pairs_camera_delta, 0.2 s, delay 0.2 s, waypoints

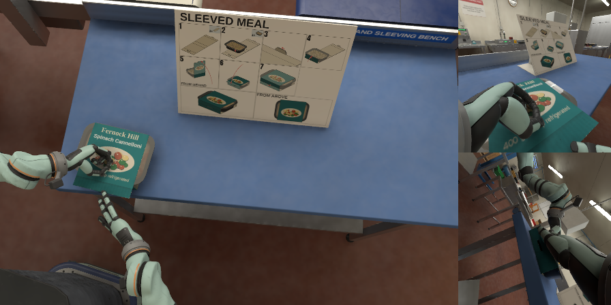R -266 169 1057, -3 -29 96, -63 -74 -24, 25, tips 47 87 63, 23 120 81, 3 129 85. L -307 40 1049, 64 48 60, -40 88 -27, 0, tips 16 -34 89, 16 -41 91, 6 -38 53. Base. Camera 1963, 1 -29 -96

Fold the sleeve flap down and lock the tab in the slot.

R: position x=+1 y=-5 z=-2 rotation rx=-0.5 ry=+0.3 rz=-0.2 grip=-1 thumb thumb_x=+0 thumb_y=+0 thumb_z=+0 index index_x=+0 index_y=+0 index_z=+0 middle middle_x=+0 middle_y=+0 middle_z=+0 | L: position x=+1 y=+1 z=+5 rotation rx=-0.1 ry=-0.1 rz=+0.0 grip=+1 thumb thumb_x=+2 thumb_y=-16 thumb_z=-10 index index_x=+3 index_y=+15 index_z=-12 middle middle_x=+0 middle_y=+0 middle_z=+0 | base forward=+0 left=+0 turn_left=+0.0
